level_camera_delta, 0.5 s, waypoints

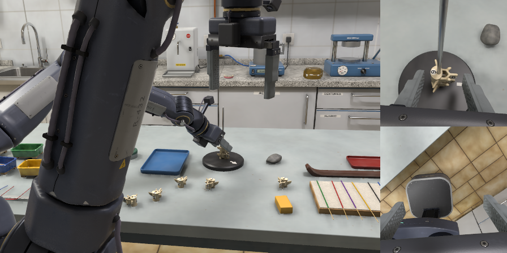R 87 142 640, 0 100 0, 74 0 -68, 110. L 91 437 1099, 55 68 48, 65 0 -76, 53. Camera 506, -1 32 95, 100 3 0

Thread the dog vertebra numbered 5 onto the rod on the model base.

R500500500500500500500 L459468438500554501500
